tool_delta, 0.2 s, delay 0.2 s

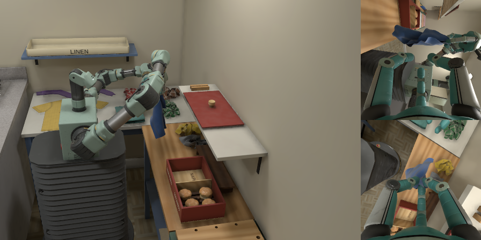R -89 802 1756, -7 93 37, 99 1 17, 0, tips 0 -11 145, 3 2 145, -7 7 144. L -135 884 1924, 23 20 -95, 56 -83 -4, 35, tips 0 25 147, 22 -13 147, -22 -12 147. Base. Camera 1156, 2 49 87, 100 -4 0

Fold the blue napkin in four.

R501500500500500478513t500518490i477487480m520487484 L500511511507487481501t500501500i500500500m500500500 B500500500
